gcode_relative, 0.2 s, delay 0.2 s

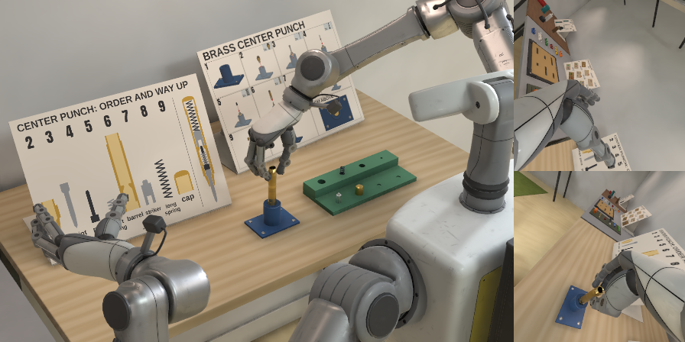R 590 -14 135, 0 -1 -100, 21 98 -1, 18, tips 16 33 133, 26 65 135, 7 69 135, -11 47 60. L 399 491 363, 91 -40 7, -41 -90 12, 104, tips 9 10 133, 25 -112 135, 6 -113 135, -11 -113 131. Base. Camera -580 886 1072, 68 -50 -54, -60 -80 -1

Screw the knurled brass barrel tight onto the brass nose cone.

T1 G91 G1 X0.3 Y1.0 Z0.5 A-0.2 B0.1 C22.8 S19.4
T1 M100 (ring) 0.1 0.0 1.4
T2 G91 G1 X-0.1 Y0.6 Z-0.2
